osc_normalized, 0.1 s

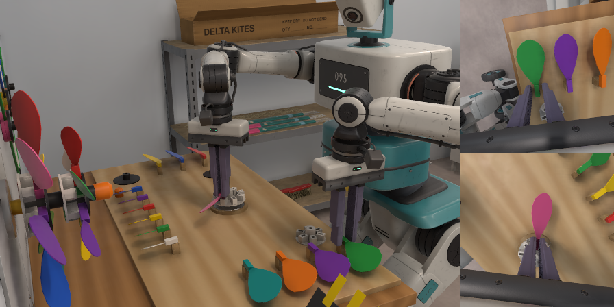R 485 21 72, 0 0 -100, 69 -72 0, 7. L 347 301 51, 0 -5 -100, 100 -2 0, 22. Base. Camera 884 1029 533, -37 -87 -33, -91 40 -4

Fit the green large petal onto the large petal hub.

[0.001, -0.001, -0.017, 0.000, 0.000, 0.000, 0.91, 0.000, 0.000, 0.000, 0.000, 0.000, 0.000, 0.88, 0.000, 0.000, 0.000]
